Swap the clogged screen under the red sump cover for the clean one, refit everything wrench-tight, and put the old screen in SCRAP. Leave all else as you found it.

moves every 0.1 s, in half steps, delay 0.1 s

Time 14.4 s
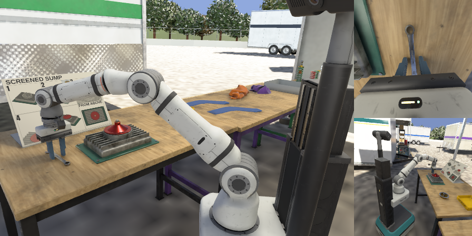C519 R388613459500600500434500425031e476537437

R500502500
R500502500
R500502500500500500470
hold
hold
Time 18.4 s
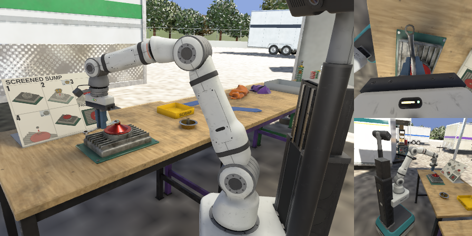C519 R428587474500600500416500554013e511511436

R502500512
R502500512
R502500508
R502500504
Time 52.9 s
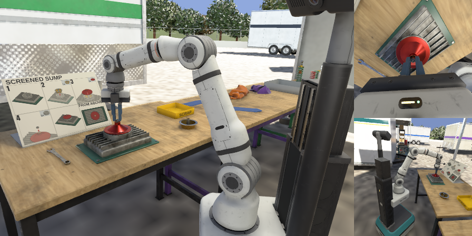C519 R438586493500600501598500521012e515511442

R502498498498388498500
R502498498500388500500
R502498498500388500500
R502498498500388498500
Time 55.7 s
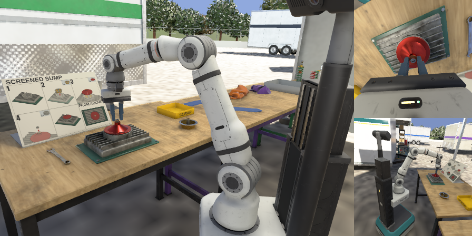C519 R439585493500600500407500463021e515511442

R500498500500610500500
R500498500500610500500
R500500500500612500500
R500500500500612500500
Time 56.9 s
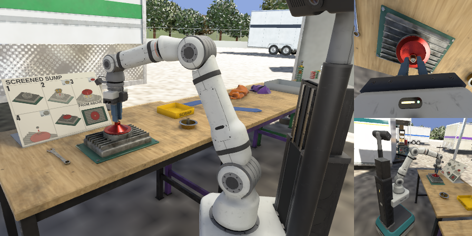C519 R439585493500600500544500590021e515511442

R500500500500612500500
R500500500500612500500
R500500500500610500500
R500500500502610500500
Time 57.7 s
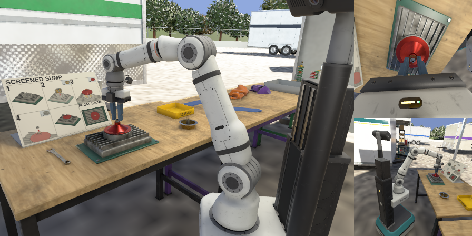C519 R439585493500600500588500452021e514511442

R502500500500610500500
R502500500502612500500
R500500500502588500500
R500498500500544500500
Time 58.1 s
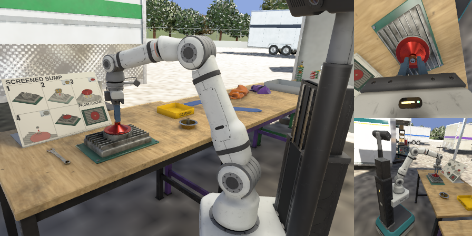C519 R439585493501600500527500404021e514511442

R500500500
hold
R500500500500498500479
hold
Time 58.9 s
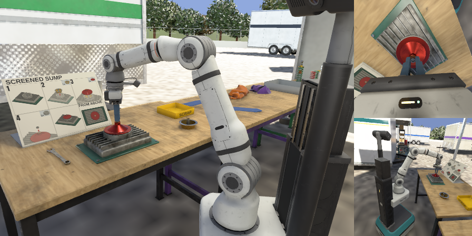C519 R439585493501600500517500401012e514511442

R500500498500476500500
R500500498500432500500
R500500498500400500500
R500500498500388500500
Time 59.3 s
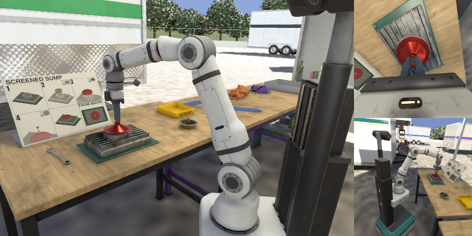C519 R439585493501600500546500411012e514511442

R500500498498384500500
R500500498498384500500
R500500498498384500500
R500500498500386500500
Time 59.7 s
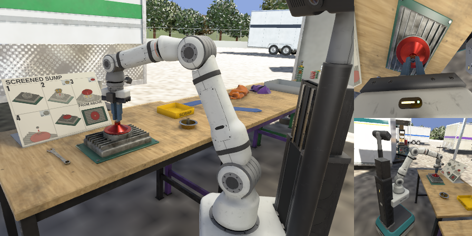C519 R439585493500600501596500474012e514511442

R500500498500386500500
R502500498500386498500
R502500498500384498500
R502500498500384498500
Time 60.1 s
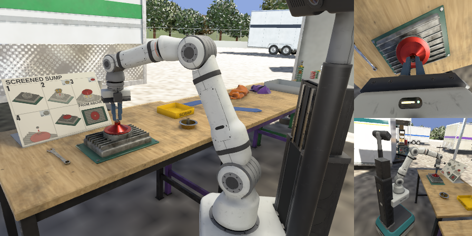C519 R438585493499600501585500553012e515511442

R502500498500386498500
R502500498500386498500
R502500498500386498500
R502500498500386498500
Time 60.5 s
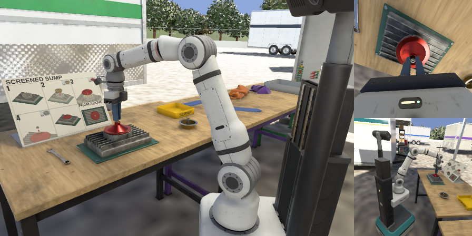C519 R438585493499600501518500598012e515511442

R502500498500386498500
R502500498500384498500
R502498500500384498500
R502498500500386498500
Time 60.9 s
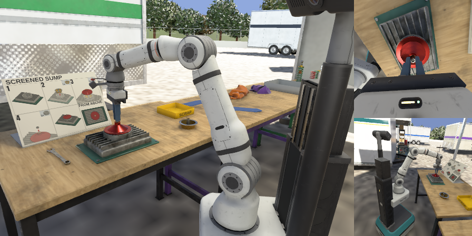C519 R438585493499600500440499580012e515511442

R502496500500386500500
R502496500500386500500
R502494500500386500500
R502494500500386500500
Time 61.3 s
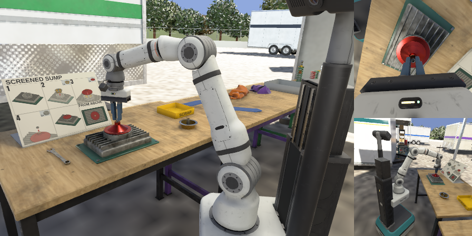C519 R439585493500600500400500510012e515511442

R500498500500412500500
R500500500500456500500
hold
hold
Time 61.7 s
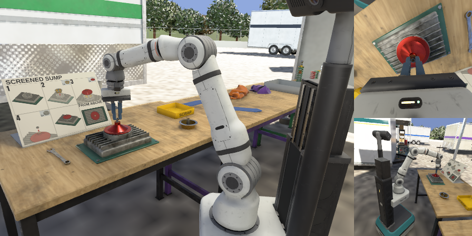C519 R439584493500600500408500460012e515511442

R500498500500500500500
R500498500500500500510
R500500500500500500509
hold
hold
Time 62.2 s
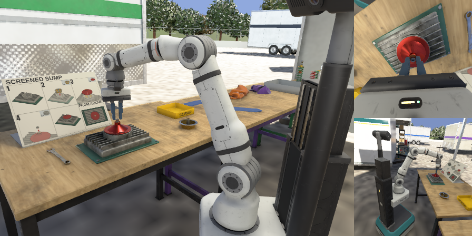C519 R439584493500600500408500460021e515511442

R500500500500520500500
R500500500500558500500
R500500500500586500500
R500500500500594500500
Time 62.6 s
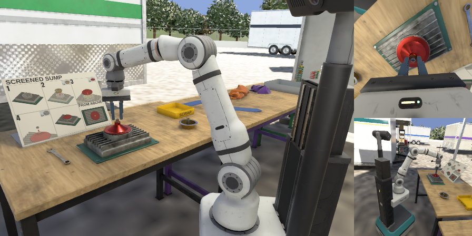C519 R439584493500600500402500478021e515511442

R500500500500596500500
R500500500500596500500
R500502500500596500500
R500502500500596500500
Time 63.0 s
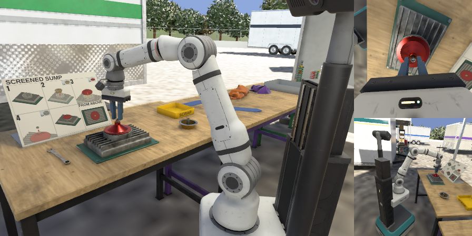C519 R439584493500600500411500545021e515511442

R500500500500596500500
R500500500500596500500
R500500500500596500500
R500500500500596500500
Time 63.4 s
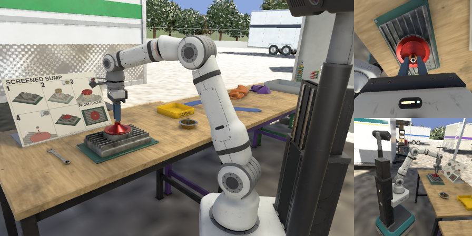C519 R438585493500600500461500592021e515511442

R500500500500574500500
R500500500500538500500
hold
hold
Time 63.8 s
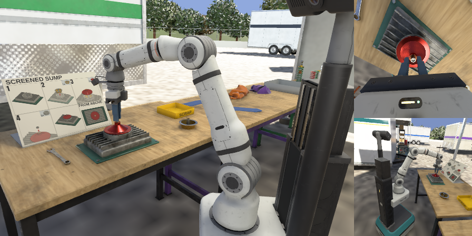C519 R438585493500600500511500599021e515511442

R502500500500498500479
hold
R500500500500500500500
hold
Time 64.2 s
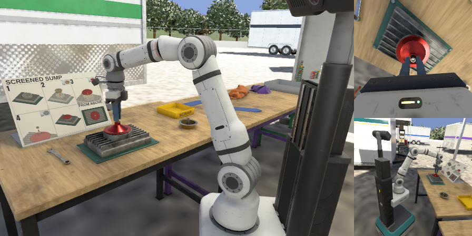C519 R439585493500600500511500599013e515511442

hold
hold
R500498500500480500500
R500498500500442500500
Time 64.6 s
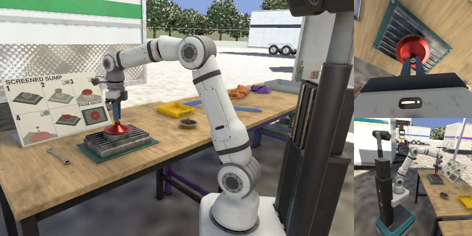C519 R439585493500600500510500599012e515511442

R500500500500414500500
R500500500500406500500
R500500498500404500500
R500500498500404500500
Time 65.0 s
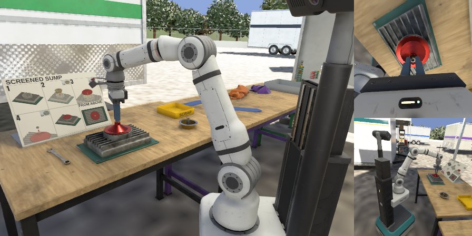C519 R439585493500600500452500588012e515511442

R500498498500404500500
R500498498498404500500
R500496498498404500500
R500496498500404500500
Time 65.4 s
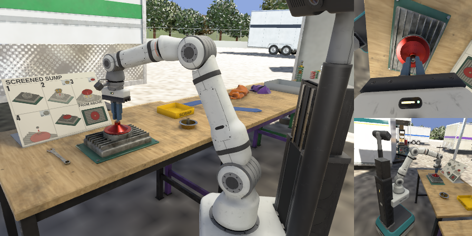C519 R439585493500600500407500536012e515511442

R500496498500404500500
R502498498500404500500
R502498500500426500500
R500498500500462500500
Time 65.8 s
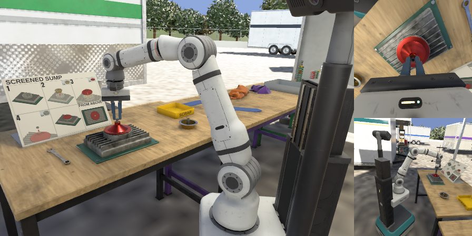C519 R439584493500600500405500469012e515511442

hold
hold
hold
R502500500500500500510
R500500500500500500509
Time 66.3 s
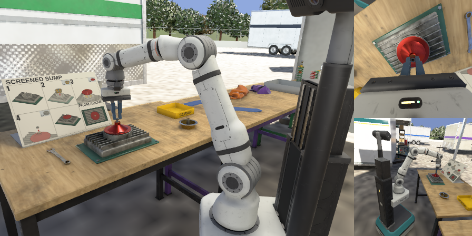C519 R439584493500600500408500460012e515511442

hold
hold
R502500500500522500500
R502500500500558500500
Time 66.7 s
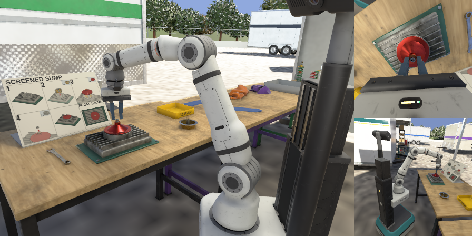C519 R438584493500600500408500461021e515511442

R500500500500586500500
R500500500500594500500
R500500500500596500500
R500500500500596500500
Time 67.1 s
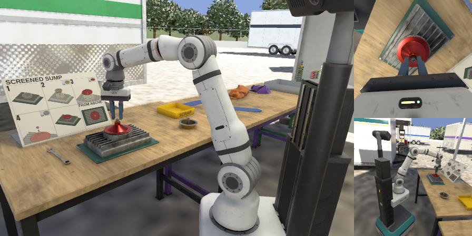C519 R439584493500600500401500512021e515511442

R500500500500596500500
R500502500500596500500
R500502500500596500500
R500500500500596500500
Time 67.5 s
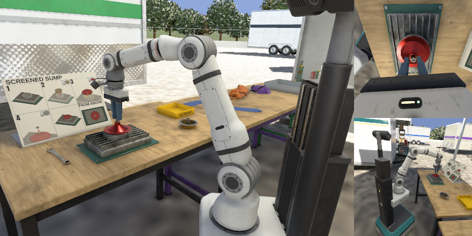C519 R439584493500600500432500573021e515511442

R500500500500596500500
R500500500500596500500
R500500500500574500500
R500500500500538500500
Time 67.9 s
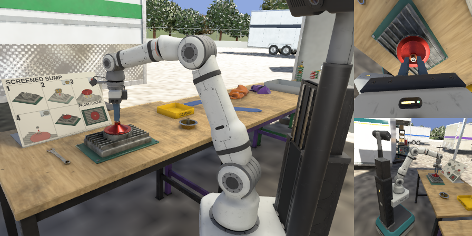C519 R439584493500600500495500600021e515511442

hold
hold
R500500500500498500479
hold
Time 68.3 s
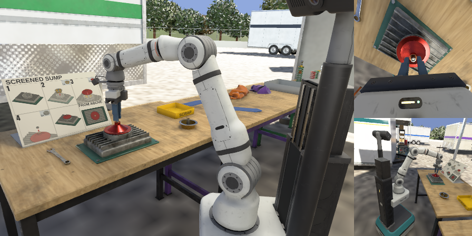C519 R439584493500600500512500599021e515511442

hold
hold
hold
hold
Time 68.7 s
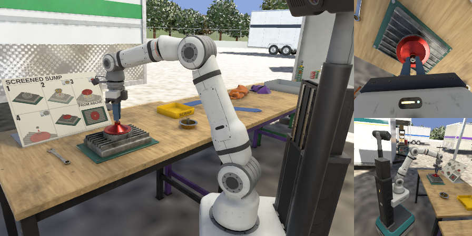C519 R439584493500600500511500599013e515511442

R500500500500480500500
R500500500500442500500
R500500500500414500500
R500498500500406500500
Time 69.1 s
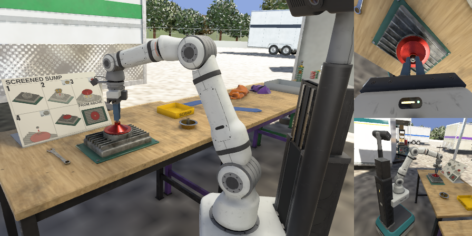C519 R439584493500600500493500600012e515511442

R500498500500406500500
R500500498500404500500
R500500498500404500500
R500498498500404500500
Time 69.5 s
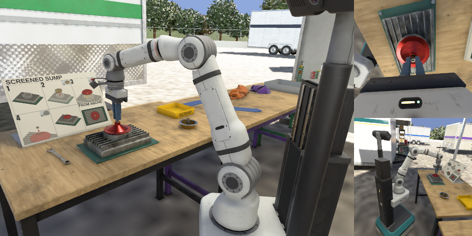C519 R439584493500600500431500572012e515511442

R500496498500404500500
R500496498498404500500
R500496498498404500500
R502496498500404500500
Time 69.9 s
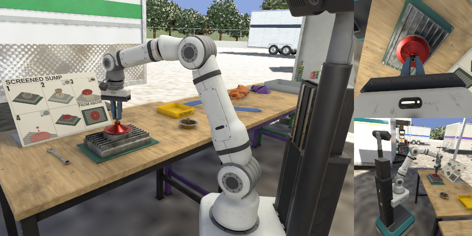C519 R438584493500600500401500511012e515511442

R502496500500426500500
R500498500500462500500
hold
hold
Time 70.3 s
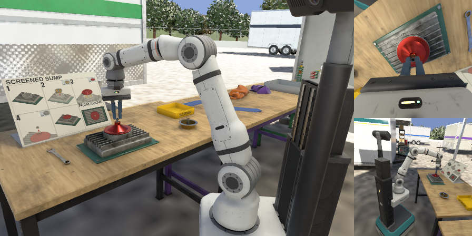C519 R439583493500600500408500461012e515511442

hold
R500500500500500500510
R500500500500500500509
hold
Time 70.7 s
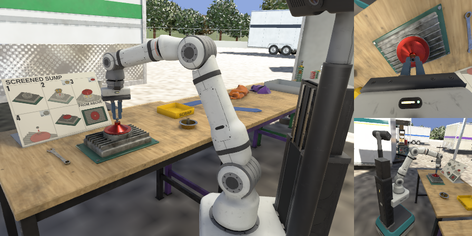C519 R439583493500600500408500460012e515511442

hold
R502500500500522500500
R502500500500558500500
R500500500500584500500
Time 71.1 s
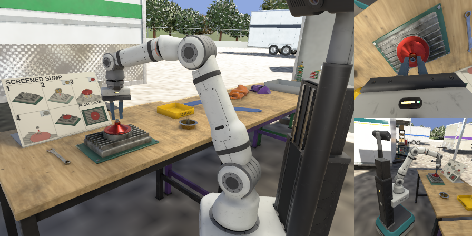C519 R439584493500600500406500465021e515511442

R500500500500594500500
R500500500500596500500
R500500500500596500500
R500500500500596500500
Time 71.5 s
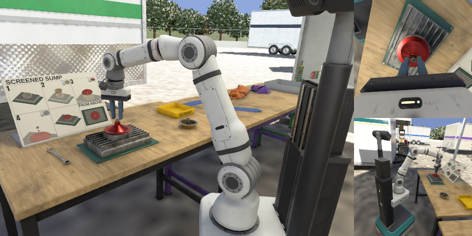C519 R439584493500600500404500529021e515511442

R500502500500596500500
R500502500500596500500
R500500500500596500500
R500500500500596500500
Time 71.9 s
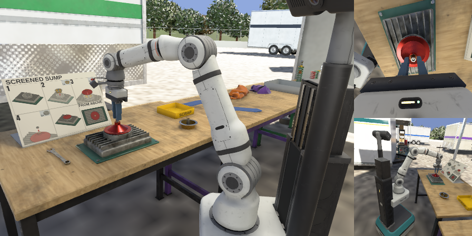C519 R439584493499600500445500584021e515511442

R500500500500596500500
R500500500500576500500
R500500500500538500500
hold
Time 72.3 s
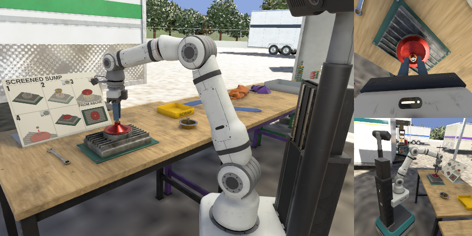C519 R439584493500600500510500599021e515511442

hold
R500500500500500500479
hold
hold
hold
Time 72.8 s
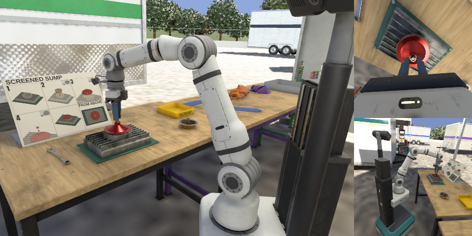C519 R439584493500600500512500599016e515511442

hold
hold
R500500500500478500500
R500500500500442500500
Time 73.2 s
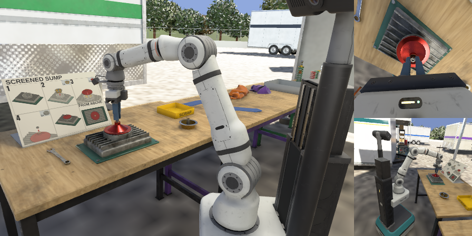C519 R439584493500600500510500599012e515511442

R500500500500414500500
R500498500500406500500
R500498500500404500500
R502500500500404500500
